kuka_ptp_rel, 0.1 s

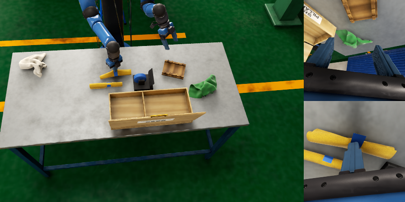R joints -20 22 77 1 -100 -10, 537 -48 917, -2 0 -100, -50 87 1, 0. L joints 3 8 125 -21 -106 29, 512 311 1095, 39 36 -85, -67 74 0, 80. Torso joints 787. Base. Camera 1534 -88 2312, -46 15 -88, 18 98 8

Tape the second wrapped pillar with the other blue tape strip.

R: PTP_REL {A1 0.04, A2 -0.18, A3 0.20, A4 0.20, A5 0.12, A6 3.83}
